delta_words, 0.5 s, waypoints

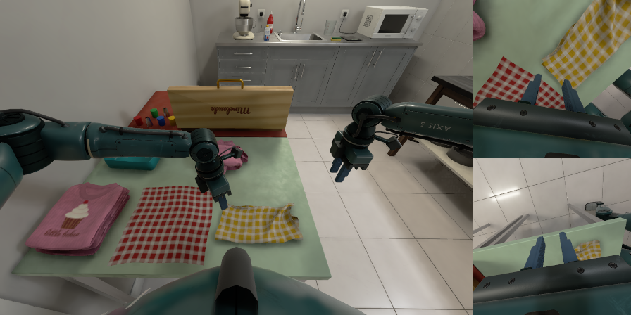R 303 414 371, 0 100 -1, -1 -1 -100, 28. L -48 464 314, 13 99 0, 44 -6 -90, 40. Base. Head 0 43. Camera 1349, 0 68 73, 100 0 0

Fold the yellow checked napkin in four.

R right 6 up 7 away 2 tipaway 1 tipright 1 L up 2 near 4 ccw 2 tipleft 1
